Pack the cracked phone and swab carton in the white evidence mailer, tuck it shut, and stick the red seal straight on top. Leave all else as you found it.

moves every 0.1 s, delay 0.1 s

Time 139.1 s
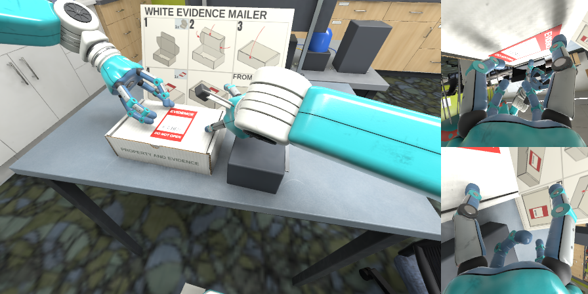C546 R510563334491564577594479528126t500427623i572500623m500573623r517500579e575526254 L466558332566564462518536592086t500576622i529500623m500477623r472500623e391498297 E514546

R504522498 L499500501
R503523498t500493497
Rt500492496
Rt500489493
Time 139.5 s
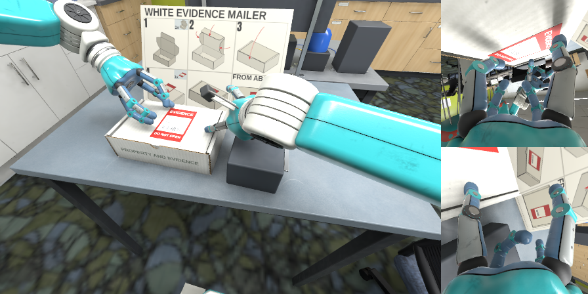C546 R511564334487563577595484528126t500424623i572500623m500573623r517500579e576527253 L465558332566565462518536592086t500576622i529500623m500477623r472500623e391498297 E514546

Rt500486491
Rt500486490
hold
R497519496499500489500t500489493
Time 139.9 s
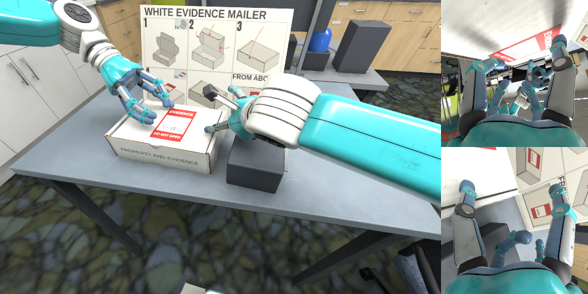C546 R512564335487563577595485528126t500421621i572500623m500573623r517500579e577527252 L465558332566565462518536592086t500576622i529500623m500477623r472500623e391498297 E514546

Rt500494497 L498500502
R497518495t500503503
Rt500510506 L498500502
Rt500513506
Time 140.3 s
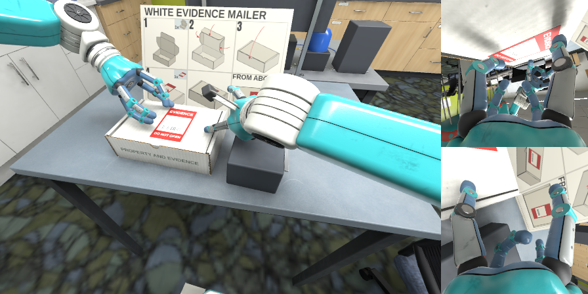C546 R511564334487563577595486528126t500423622i572500623m500573623r517500579e577527253 L465558333566565462518536592086t500576622i529500623m500477623r472500623e391498297 E514546

Rt500511505
Rt500505502 L500502502
R504517500t500497499 L501507502
R504515500t500489494 L505511501
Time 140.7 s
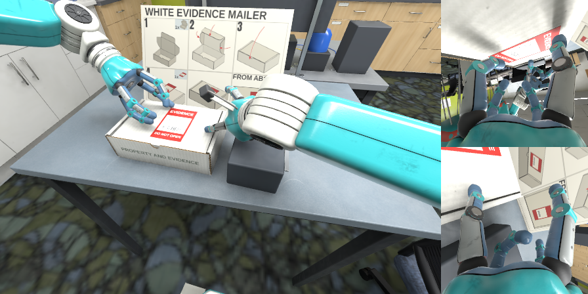C546 R510564334486563577595486529126t500428625i572500623m500573623r517500579e577528253 L465559333566565462518536592086t500576622i529500623m500477623r472500623e391498298 E514546

R504515500t500483490 L513508498
Rt500480486 L521505495t500502499
Rt500481486 L526504492t500505498
Rt500485488 L526504491
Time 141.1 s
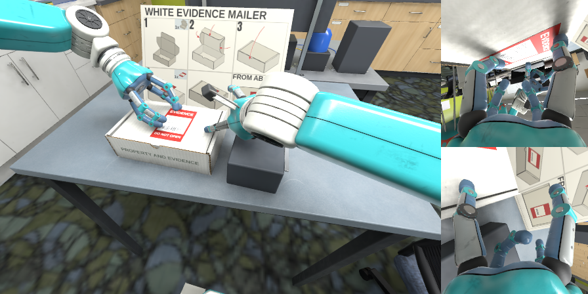C546 R512564335489563577595484527126t500418619i572500623m500573623r517500579e576527253 L472561332567565464517534593088t500579621i530500623m500477623r472500623e394500298 E514546

Rt500493495 L520504488t500500501e509503503
Rt500508506 L511504486t500496502
Rt500514510 L495503491
Rt500516511 L480503498t500489505
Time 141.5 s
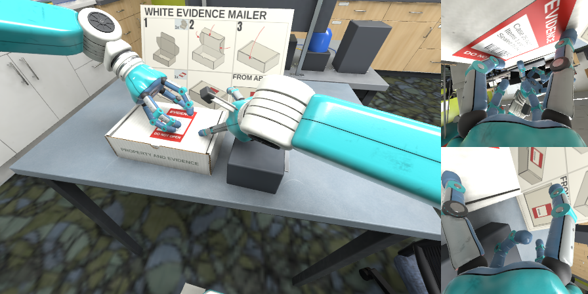C546 R511565334489564576595483528126t500409613i572500623m500573623r517500579e576527253 L478561328567565464517533593095t500585617i529500623m500477623r472500623e395501298 E514546

Rt500518511 L472503503t500488505
Rt500520511 L472503503t500487506
Rt500523512 L474503498t500486507
L479504493t500489506
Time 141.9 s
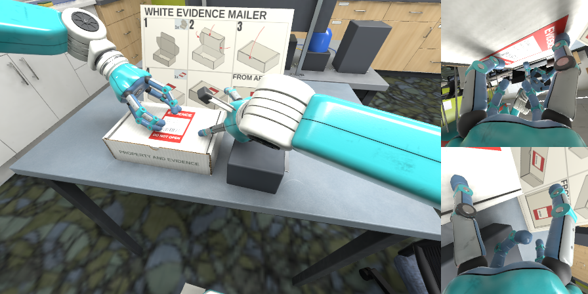C546 R510565333487564576594484529126t500414617i572500623m500573623r517500579e576527252 L469561329567565463519533592087t500577621i530500623m500477623r472500623e392501296 E514546

L497504490t500491505e495498498
L513504490t500493504
L524504489t500495503
L528504488t500499500
